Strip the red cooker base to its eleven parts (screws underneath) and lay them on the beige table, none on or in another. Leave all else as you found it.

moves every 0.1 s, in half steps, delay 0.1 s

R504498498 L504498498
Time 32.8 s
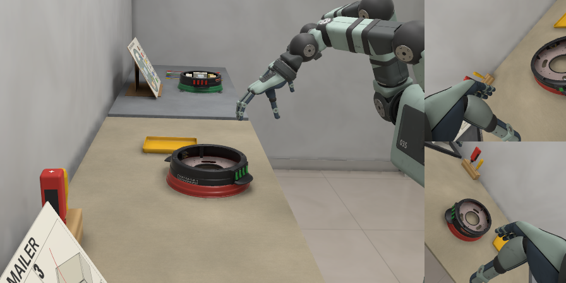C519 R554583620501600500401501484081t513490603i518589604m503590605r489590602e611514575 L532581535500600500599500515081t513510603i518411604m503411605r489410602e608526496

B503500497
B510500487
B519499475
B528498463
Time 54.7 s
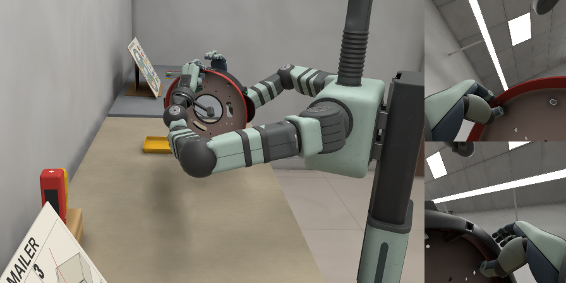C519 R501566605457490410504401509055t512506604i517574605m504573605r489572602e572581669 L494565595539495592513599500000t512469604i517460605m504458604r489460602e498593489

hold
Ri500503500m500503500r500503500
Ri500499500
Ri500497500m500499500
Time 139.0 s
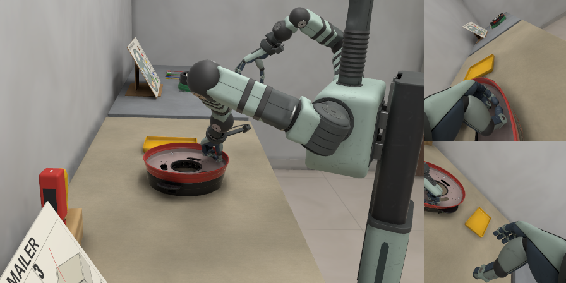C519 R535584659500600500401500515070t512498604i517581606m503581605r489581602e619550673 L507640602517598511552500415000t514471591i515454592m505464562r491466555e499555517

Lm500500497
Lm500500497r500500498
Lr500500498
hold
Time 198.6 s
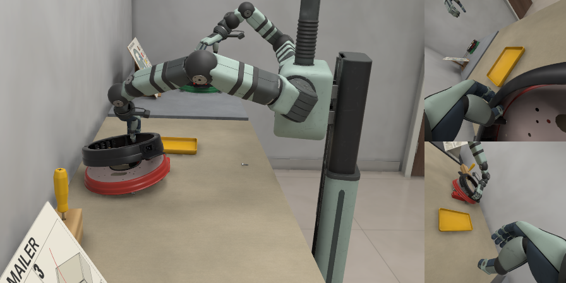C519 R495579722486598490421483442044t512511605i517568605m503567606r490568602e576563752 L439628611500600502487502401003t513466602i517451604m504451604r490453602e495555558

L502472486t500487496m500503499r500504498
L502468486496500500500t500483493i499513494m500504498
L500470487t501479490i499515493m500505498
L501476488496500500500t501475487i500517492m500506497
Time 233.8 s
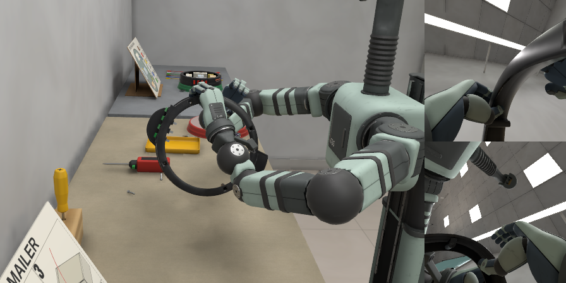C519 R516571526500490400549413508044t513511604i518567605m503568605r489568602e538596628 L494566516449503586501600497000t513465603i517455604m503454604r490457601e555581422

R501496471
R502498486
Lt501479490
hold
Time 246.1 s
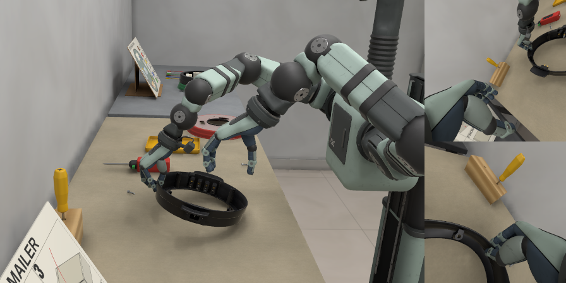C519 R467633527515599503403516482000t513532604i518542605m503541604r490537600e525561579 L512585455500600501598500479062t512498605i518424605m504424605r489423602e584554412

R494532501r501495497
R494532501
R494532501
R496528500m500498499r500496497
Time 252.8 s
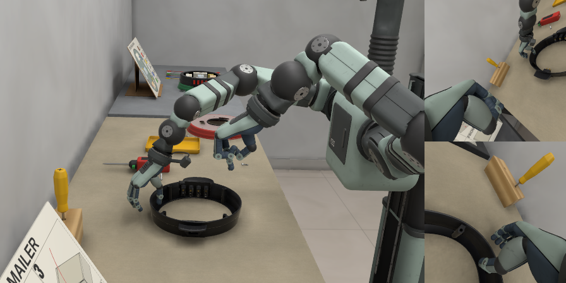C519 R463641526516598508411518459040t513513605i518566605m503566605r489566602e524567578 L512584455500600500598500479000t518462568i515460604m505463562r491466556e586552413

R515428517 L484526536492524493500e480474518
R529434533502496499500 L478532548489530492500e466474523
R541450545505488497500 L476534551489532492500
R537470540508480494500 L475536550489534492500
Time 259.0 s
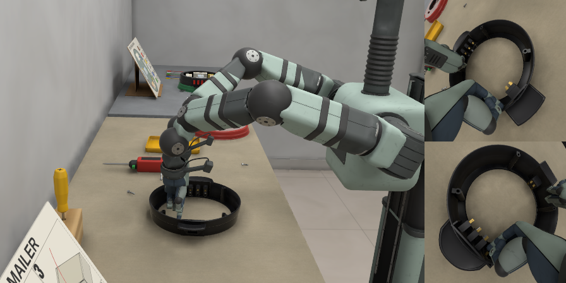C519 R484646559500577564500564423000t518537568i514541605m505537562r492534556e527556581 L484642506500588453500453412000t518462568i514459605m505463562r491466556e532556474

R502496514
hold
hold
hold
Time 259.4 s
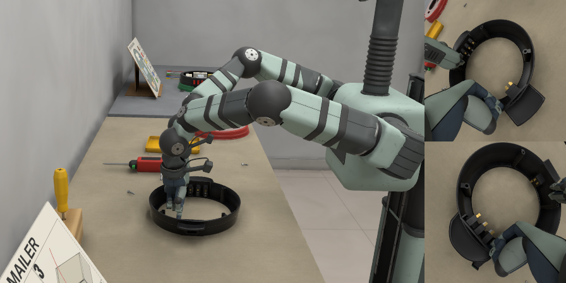C519 R484646562500577564500564423000t518537568i514541605m505537562r492534556e527555584 L484642506500588453500453412000t518462568i514459605m505463562r491466556e532556474

R503498479500502500500r500500499 L521498501
R505496455500506500500 L539496503i500501499
R522496452500506500500 L546496503
R543498464500504500500 L545498501i500499500
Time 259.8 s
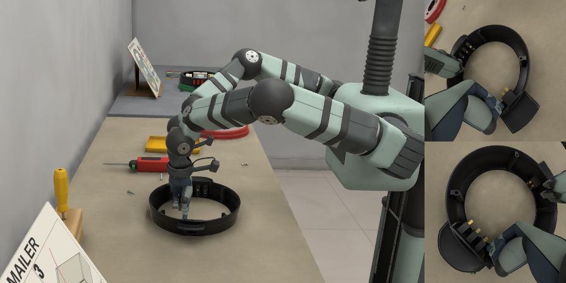C519 R486646555502577564498564423000t518537568i515539604m505537562r492534555e527556579 L490642506500588453500453412000t518463567i515461604m505463562r491466556e533554469

R558500483 L542498500
R565502498 L538500500i500499501
R553502508 L532500498
R535502517e499500529 L527500496
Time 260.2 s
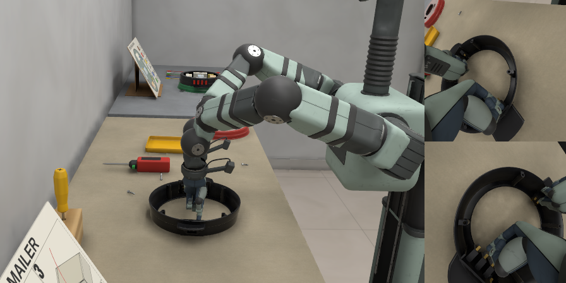C519 R498646553502577564497564423000t518537568i515539604m505537562r492534555e528552584 L498642506500588453500453412000t518463567i515461604m505463562r491466556e535552464

R518500520 L514500498i500499500e498506492
R507500523i500501500 Li500501500
R504500527 Li500501500
R504500531 L504502498i500503499
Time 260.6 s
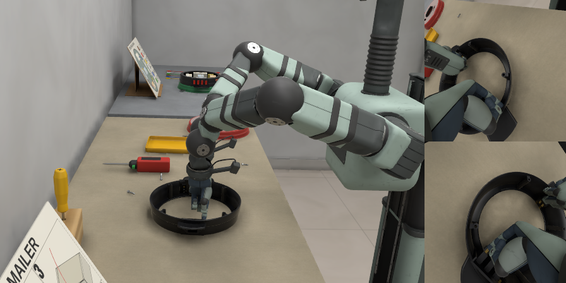C519 R500646556502577564497564423000t518537568i514541605m505537562r492534555e528552588 L500642506500589454500454411000t518463567i514458605m505463562r491466556e535552463

R502502537i500501500 L503502496498500501500i500502499
R499500527i500501501 Li500502499
R501498521
R503498516
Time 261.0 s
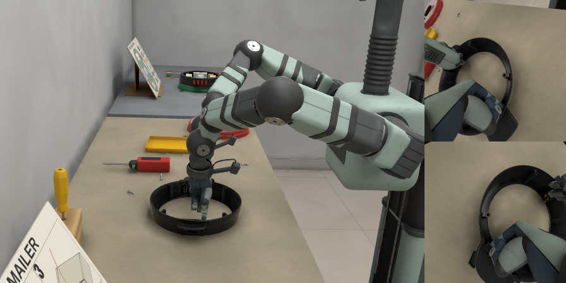C519 R501646562502577564497564423000t518537568i515540605m505537562r492534555e529551592 L500642506500588453500453412000t518463567i514460604m505463562r491466556e535552463

R502498510 Li500499501
hold
Ri499500500
Li500502499
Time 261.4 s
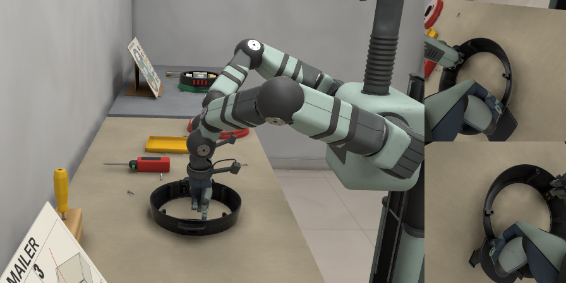C519 R501646564502577564498564423000t518537568i515541605m505537562r492534555e529551594 L500642506500588453500453412000t518463567i514458605m505463562r491466556e535552463

Li500503499
Ri500499500 Li500503499
R501500497i500498499 L500500500i501505498
R501500475500502500500 L486498504i500504499
R499498452 L473496508
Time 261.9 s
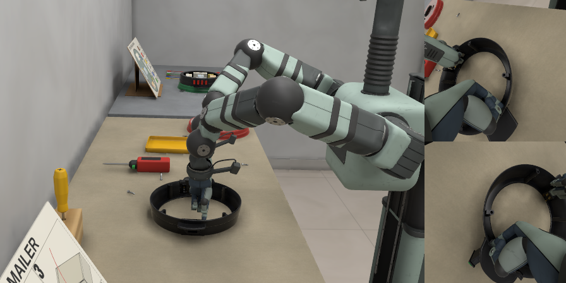C519 R501646563502577564497564423000t518537568i514540604m505537562r492534555e529551592 L499642506500588453500453412000t518463567i515461604m505463562r491466556e535553464

R486496442500502500500 L467496505
R474496450 L467496500i500498501
R462500476i499503501 L474498497
R457502503 L481498498
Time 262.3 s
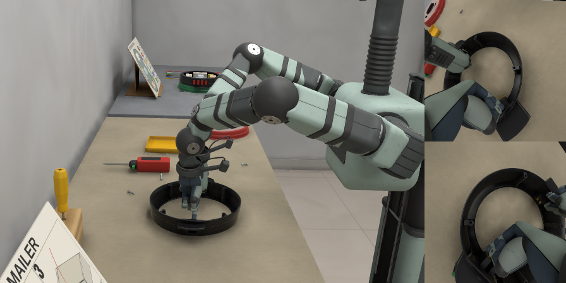C519 R497645553503577564496564424000t517537567i515538604m505537562r492534555e528553584 L492641507500588453500453412000t518463567i515462604m505463562r491466556e534553468

R474500519i500501501 L490498498
R492498526i500501500
R502498528i500501500e498504523
R504498527i500499500
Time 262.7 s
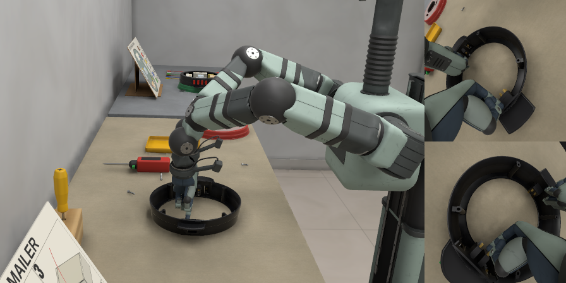C519 R491646556504577564497564423000t518537568i515540604m505537562r492534555e527554582 L489641506500588453500453412000t518463567i515460605m505463562r491466556e533554470

R504498527i499502501
R502500528i500501501 Li500501500
R503502530i500497499 L501500497
R502502532 Li500504499
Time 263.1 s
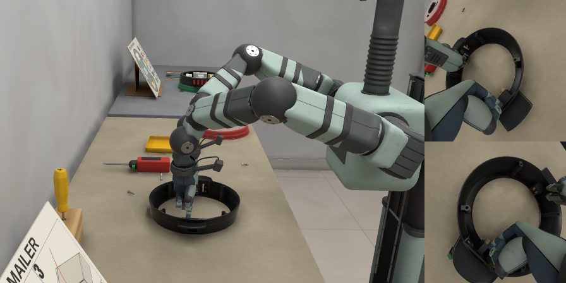C519 R491645560503577564497564423000t518537568i513546606m505537562r492534555e527553587 L490641507500588453500453412000t518463567i514457606m505463562r491466556e533554470

R501500517i501495498
Li500504499
hold
Ri501496499 Li501506498
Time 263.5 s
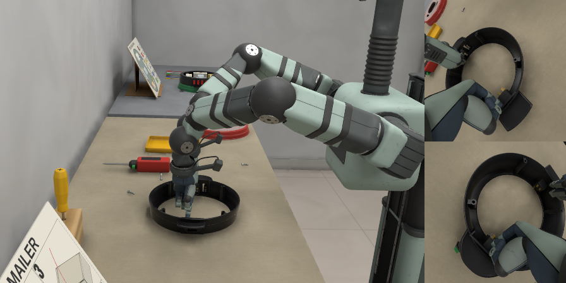C519 R491646563503577564497564423000t518537568i514541605m505537562r492534555e528553589 L489641507500588453500453412000t518463567i514457605m505463562r491466556e533554470

R503500507
Ri500497499
hold
Li501506498
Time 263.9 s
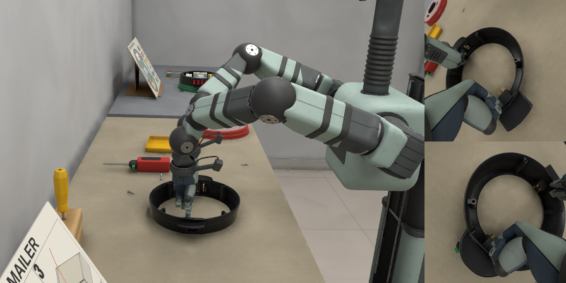C519 R491646564503577564497564423000t518537568i515542605m505537562r492534555e528553590 L489641507500588453500453412000t518463567i514458605m505463562r491466556e533554470

Ri501495498
R504498494 L508502498
R503498470501498502500i501494498 L514502507500498500500i501507498
R507498455501496502500 L522500509500498500500
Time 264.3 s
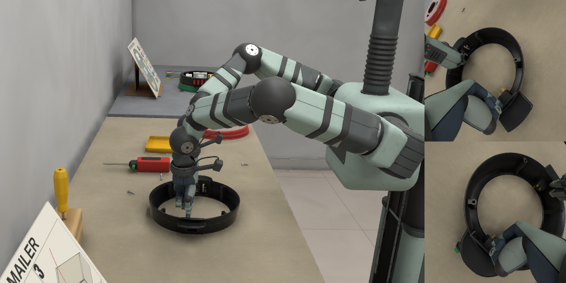C519 R491646563503577564496564423000t518537568i514541605m505537562r492534555e528553589 L490641507500588453500453412000t518463567i514459605m505463562r491466556e533554470

R520498462500496500500 L526498503i500501500
R522498485500496500500 L521496497i499497501
R513498509
R507500523500500500500
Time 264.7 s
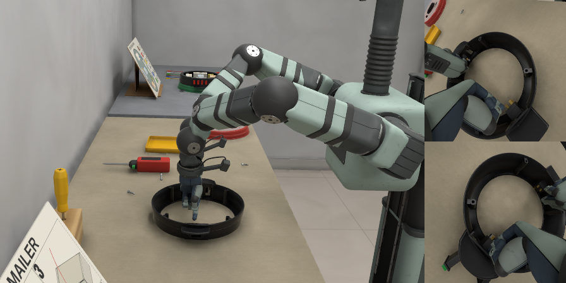C519 R494646556501577564498564423000t518537568i515538604m505537562r492534555e528553585 L494641508500588453501453412000t518463567i515462604m505463562r491466556e534553468

R502500528
R501498526i500499500 L503500501
R503498525
R504498522
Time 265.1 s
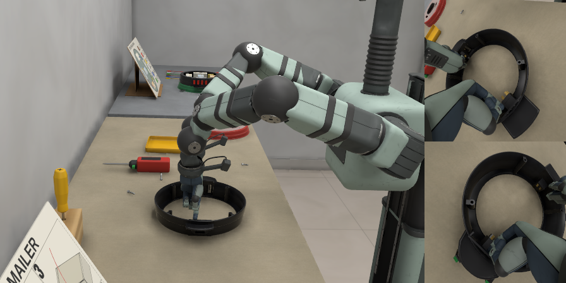C519 R494646561501577564498564423000t518537568i515538604m505537562r492534555e528552589 L494641508500588453501453412000t518463567i515462604m505463562r491466556e534553468

R502496523e500506518
R503498521i500499500 Li500499500
R502500514i500499500
Li500501500
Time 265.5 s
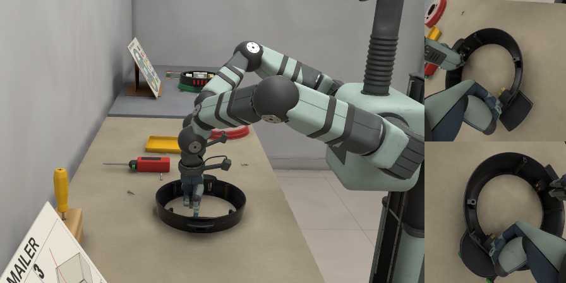C519 R495646565501577564499564423000t518537568i514541605m505537562r492534555e528552593 L494641509500589454500454411000t518463567i514458605m505463562r491466556e534553468

hold
Ri500496499 Li500502499
Ri500495498
Li501503499
R503500496i501495498
R501498475
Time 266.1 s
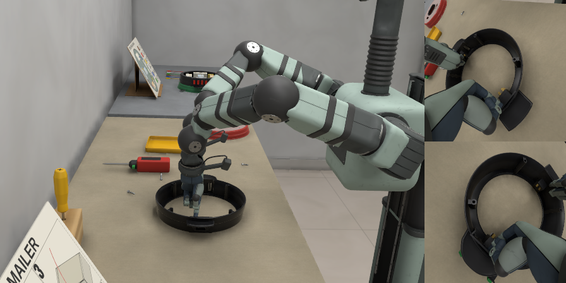C519 R494646565501577564498564423000t518537568i514542605m505537562r492534555e528552593 L494641509500589454501454411000t518463567i514458605m505463562r491466556e534553468

R504494463494500501500i500497499
R511484472480500500500
R515478486473500499500i500498499 L509498505
R515478484474498501500i500496499 L520498515
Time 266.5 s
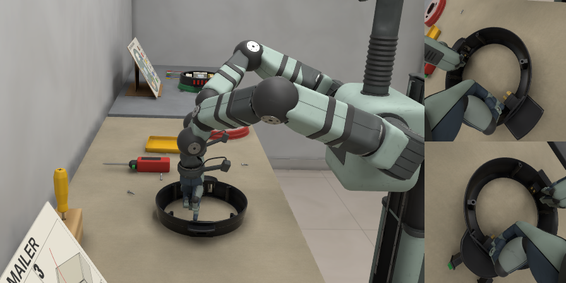C519 R495644559501582557498557418000t518537568i515540604m505537562r492534555e529552594 L494642508500588453501453412000t518463567i515461604m505463562r491466556e534553468

R511486472480500500500 L523498507500498500500
R507494459 L515498480
R505498449 L507500455
R503498445 L503500445e507504463
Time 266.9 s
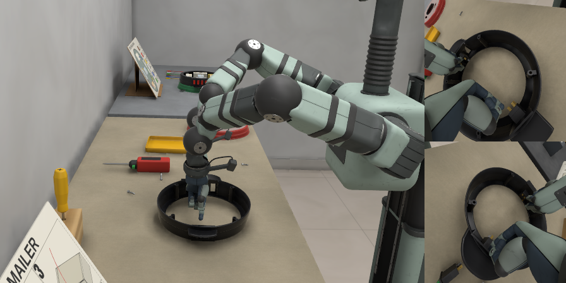C519 R497642553501588547498547412000t518537568i515538604m505537562r492534555e530551599 L498641507501588453502453412000t518463567i515461604m505463562r491466556e535552465

R504498447 L504498447e507506463
R505498451i499500500 L505498451
R505498451i500501500 L504498452
R504498452 L502498453
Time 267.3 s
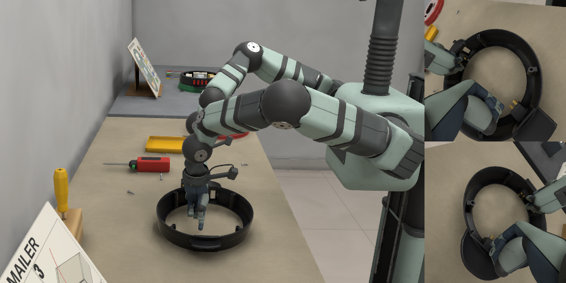C519 R497642541501588547498547412000t518537568i515538604m505537562r492534555e528552589 L498641495501588453502453412000t518463567i515461604m505463562r491466556e537552457

R503498454i500501500 L504498452
R503498463i500501500e496514469 L504500452
R502498477 L504500456
R503500492 L503498463
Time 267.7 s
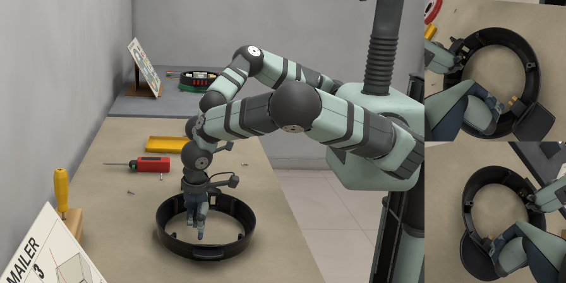C519 R497642532501588547498547412000t517537567i515538604m505537562r492534555e527554581 L498642484501589454502454411000t518463567i515461604m505463562r491466556e540551450

L501496475
Ri499502501 L502498490
hold
hold
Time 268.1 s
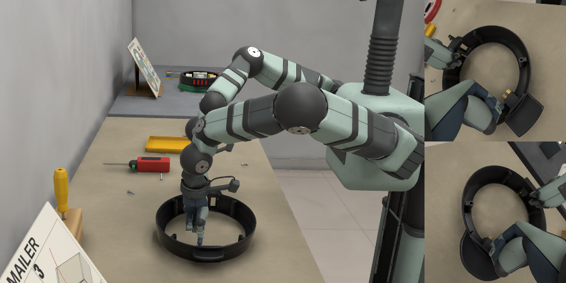C519 R497642531501588547498547412000t517537568i515538604m505537562r492534555e527554580 L498641479501589453501453411000t518463567i515461604m505463562r491466556e542551447

Ri499502501
hold
R500496500
hold
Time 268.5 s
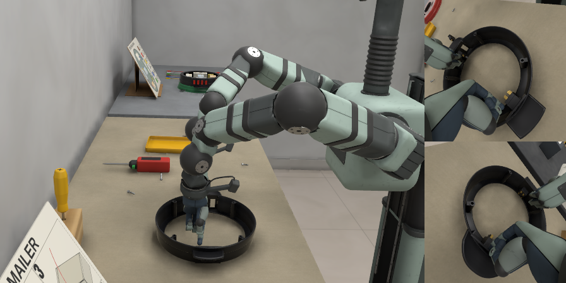C519 R497642531501588547498547412000t518537568i514542605m505537562r492534555e527554580 L498641480501588453502453412000t518463567i515461604m505463562r491466556e542551447

R503496501
hold
L503498501
L504498503498500501500
R501504502 L504498518489496501500
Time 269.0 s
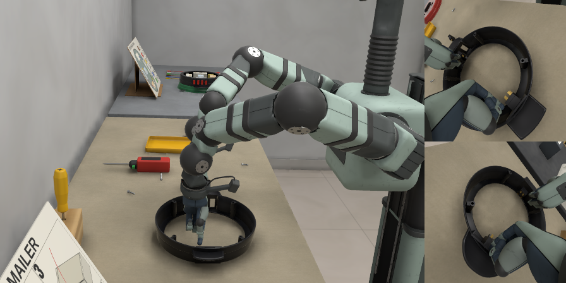C519 R497642531501588547498547412000t518537568i514542605m505537562r492534555e527554580 L498641480501588453502453412000t518463567i515461604m505463562r491466556e542551447

R502512504 L506496537478492500500
R502514504i500498499 L512502543472490498500
R502512504 L518512538473492499500
L520516524480496500500
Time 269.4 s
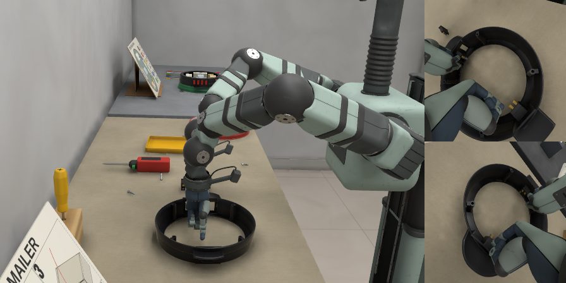C519 R497644531501588547498547412000t518537568i514542605m505537562r492534555e527555580 L500642486505580440506439421000t518463567i515461604m505463562r491466556e538549457

Ri500497499 L519516511488498499500
Ri500496499 L511510504495500498500
hold
L503500501
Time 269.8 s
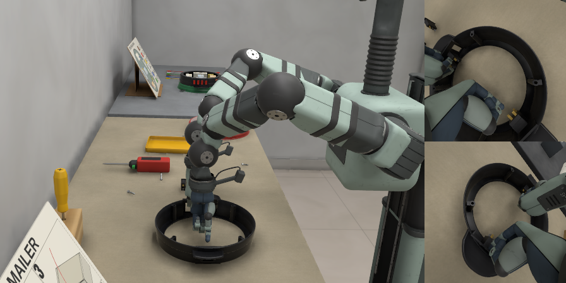C519 R497645531501588547498547412000t518537568i514541605m505537562r492534555e527556580 L503645488506575434506433426000t518463567i515461604m505463562r491466556e535550465

Ri500497499
hold
hold
L505500487
L505504473e502508477
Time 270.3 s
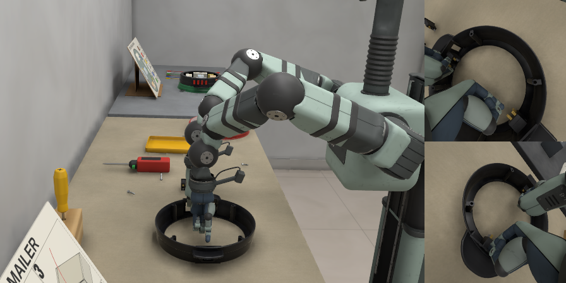C519 R497645531501588547498547412000t518537568i514540605m505537562r492534555e527556580 L503645488506575434506433426000t518463567i515461604m505463562r491466556e535550465

R503500501 L506502471
L506500475
L504498476
L504500476498498501500i499498501
